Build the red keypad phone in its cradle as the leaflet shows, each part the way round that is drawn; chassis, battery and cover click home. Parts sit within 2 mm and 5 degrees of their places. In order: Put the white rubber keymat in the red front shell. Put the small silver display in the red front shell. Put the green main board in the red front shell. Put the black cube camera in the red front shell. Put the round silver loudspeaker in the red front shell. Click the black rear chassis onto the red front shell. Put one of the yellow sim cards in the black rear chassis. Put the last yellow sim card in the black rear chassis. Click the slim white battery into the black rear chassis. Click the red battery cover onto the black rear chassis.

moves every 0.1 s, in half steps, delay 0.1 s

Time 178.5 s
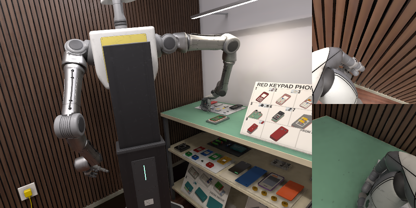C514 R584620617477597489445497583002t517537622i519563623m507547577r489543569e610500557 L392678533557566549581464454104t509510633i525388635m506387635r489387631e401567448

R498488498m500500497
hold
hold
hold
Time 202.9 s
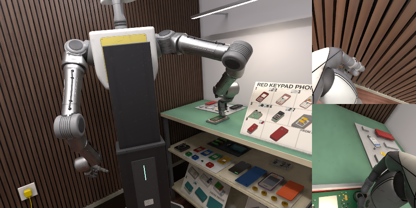C514 R599614566491600503504497600001t518537621i519563624m507547574r489545566e587514470 L392678533557566549581464454104t509510633i525388635m506387635r489387631e401567448

Rt499497500r500499503
Rm500499504r500499504
Rm500500502
R498498500t500499500i500501499m500500502r500500502e496504498
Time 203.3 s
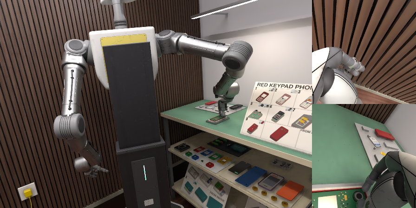C514 R599614566491600503504497600007t517534622i518568624m507547577r489544569e587515470 L392678533557566549581464454104t509510633i525388635m506387635r489387631e401567448

R502494494500500498500m500501502e485510487
R507492488e475514478
R509494481498500496500e473514478
R512498479e475514480
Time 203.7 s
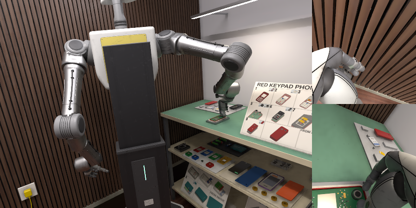C514 R600614565492600503504497600008t517533622i518569623m507547579r489544571e584516468 L392678533557566549581464454104t509510633i525388635m506387635r489387631e401567448

R507504486498500496500
R500508496
R494506502
hold
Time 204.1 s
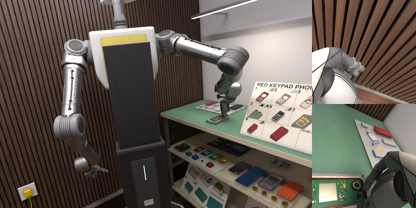C514 R602614562494600503504498600009t517533622i518569623m507547580r489544571e580519465 L392678533557566549581464454104t509510633i525388635m506387635r489387631e401567448

R492498503
R492496501
R496488502
R500480502
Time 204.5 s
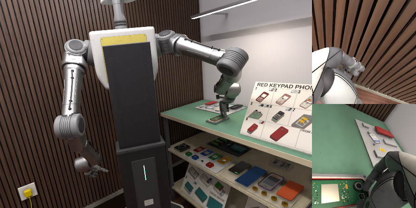C514 R601615562495600503504498600009t517533622i518569623m507547580r489544571e580520465 L392678533557566549581464454104t509510633i525388635m506387635r489387631e401567448

R501480510e504492500
R501484518e502504504
R499490516e502506504
Re500504502
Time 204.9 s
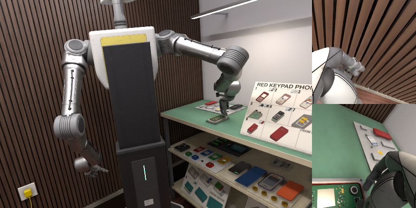C514 R601611564495600503504498600009t517533622i518569623m507547580r489544571e580519465 L392678533557566549581464454104t509510633i525388635m506387635r489387631e401567448

hold
hold
R511484517500494500500t499496500i499504500e515496513
R529472536498486500500t499492500i499507500e530496528
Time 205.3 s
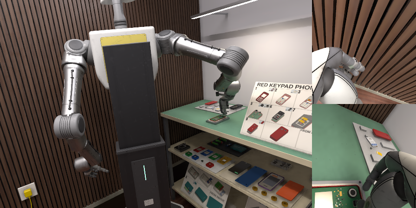C514 R601611564494600503504498600009t517533622i518569623m507547580r489544571e580520465 L392678533557566549581464454104t509510633i525388635m506387635r489387631e401567448

R548472560498480502500t498489500i498510500e544510553
R561478577498474502500t498489500i499511500e545532571
R566484585498472502500t498490502i499509502e550538590
R570488585498470500500t499494502e557524602
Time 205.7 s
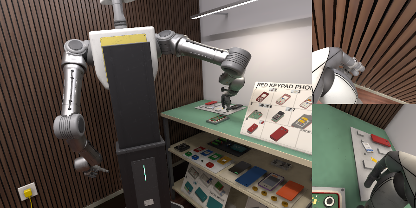C514 R610606575493600501490498600024t515523622i517579624m507547580r489544571e588522475 L392678533557566549581464454104t509510633i525388635m506387635r489387631e401567448

R570494583498470500500
R568498583498472500500
R566502581498472500500
R565506579498472498500
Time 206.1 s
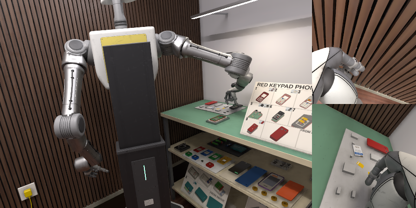C514 R625605592492600498469499595033t514517624i516584625m507547580r489544571e599527498 L392678533557566549581464454104t509510633i525388635m506387635r489387631e401567448

R563510575498472498500
R555516568498476498500
R537522547498484498500
R517526521
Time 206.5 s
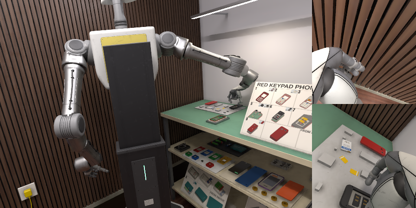C514 R638608607492600497451499587033t514517624i516584625m507547580r489544571e604531525 L392678533557566549581464454104t509510633i525388635m506387635r489387631e401567448

R504518502
R498506498500500498500
R498498498
hold
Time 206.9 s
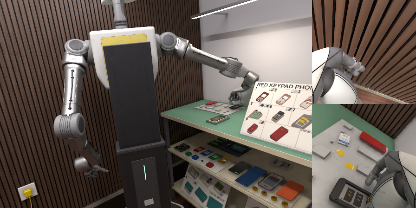C514 R641612610493600496448500586033t514517624i516584625m507547580r489544571e603533533 L392678533557566549581464454104t509510633i525388635m506387635r489387631e401567448

hold
hold
hold
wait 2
R502504502
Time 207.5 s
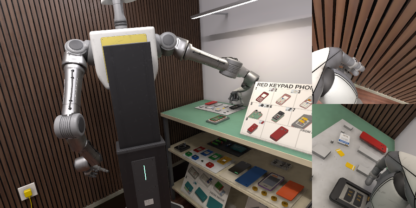C514 R641612610493600496448500586033t514517624i516584625m507547580r489544571e603534533 L392678533557566549581464454104t509510633i525388635m506387635r489387631e401567448

R504512504
R504514504
R502510502
R500504500
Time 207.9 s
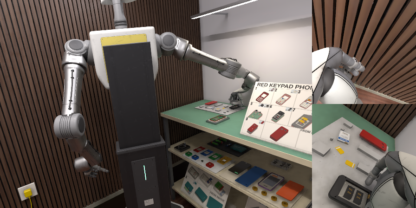C514 R642614610493600496448500586033t514517624i516584625m507547580r489544571e603535536 L392678533557566549581464454104t509510633i525388635m506387635r489387631e401567448

R498500498
hold
Rt500502498i500499498
Rt501506498i500495498
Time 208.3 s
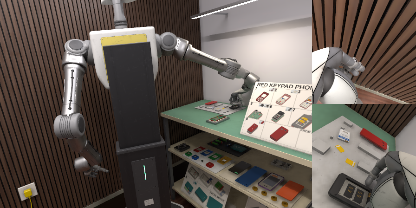C514 R642615610493600496448500586033t514517624i516584625m507547580r489544571e603535536 L392678533557566549581464454104t509510633i525388635m506387635r489387631e401567448

Rt502509499i501492499
Rt502510500i502490500
Ri501495500
Rt499497500i500498499
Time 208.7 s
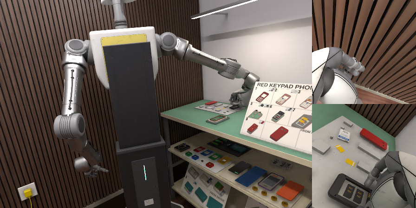C514 R642615610493600496448500586023t515524623i517578624m507547580r489544571e603535536 L392678533557566549581464454104t509510633i525388635m506387635r489387631e401567448

Rt499500499i500495497m500500498r500500498
Rt499500499m500500496r500500497
R498498500t501506498i501493499r500500497
R498492500t501507498m500500497r500500497
